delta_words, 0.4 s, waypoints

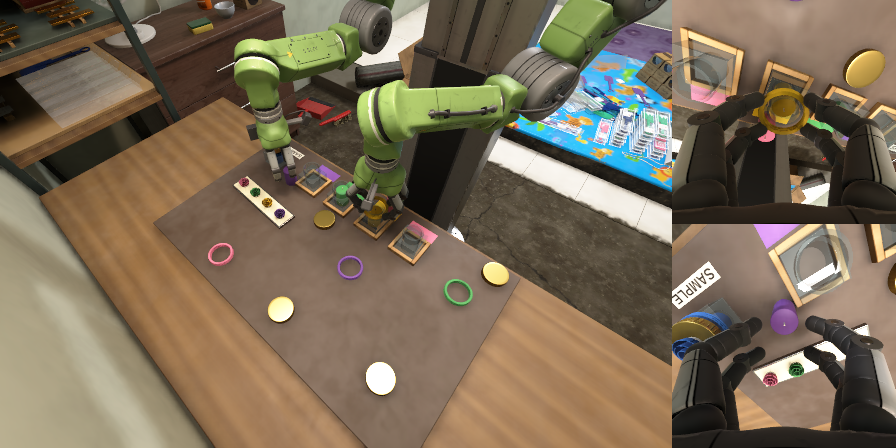R -154 534 561, 0 100 0, 33 0 -94, 43, tips 18 -29 146, 18 30 147, -18 30 146, -18 -30 147. L 70 514 416, 2 99 14, -93 -4 37, 38, tips 19 27 146, 18 -28 146, -18 -26 146, -18 27 146. Base. Camera 606, -3 81 58, 100 3 0

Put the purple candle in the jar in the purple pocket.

R left 1 down 14 tipaway 0 close 14t500508500i500492500m500492500r500508500 L right 1 down 5 away 6 tipnear 4 close 15t500488496i500517495m500517495r500483495 B500500500
